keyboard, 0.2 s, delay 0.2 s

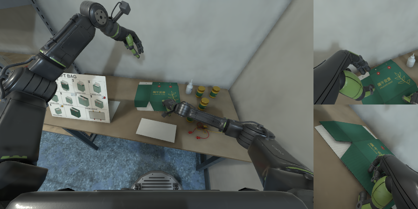R 63 610 458, -13 97 19, -37 -23 90, 30, tips 15 16 107, 16 78 108, 6 44 75, -10 40 66, -21 39 59. L -90 240 542, 41 91 -1, -18 7 -98, 31, tips 15 -24 124, 24 -70 126, 6 -70 125, -10 -40 66, -22 -39 60. Base. Head 0 50. Camera 1394, 0 77 64, 100 0 0

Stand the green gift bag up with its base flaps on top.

R> w6 thumb 1 -1 0 L> x1
